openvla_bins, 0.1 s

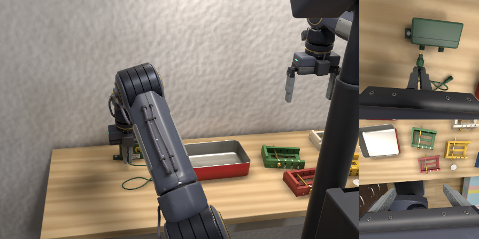R 353 -64 1145, -3 88 47, 98 -7 19, 110. L -165 125 1340, -4 85 53, 98 -7 19, 5. Base. Camera 798, 3 -88 -47

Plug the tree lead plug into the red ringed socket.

128 128 128 128 128 128 255 128 128 129 128 128 128 0 128 128 128
